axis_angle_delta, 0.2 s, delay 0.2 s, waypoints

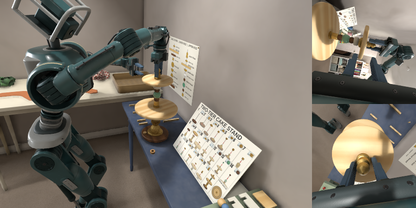R 503 34 404, 0 1 -100, 59 80 1, 39. L 443 206 369, 34 -94 1, 1 1 100, 34. Base. Camera 230 -950 735, 24 86 -45, 97 -24 4

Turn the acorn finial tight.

right position: -0.1 0.0 0.0; rotation: 0.00 -0.01 1.00 50.1
left position: 0.0 0.0 0.0; rotation: 0.93 0.37 0.00 0.9
base: 0.0 0.0 0.0
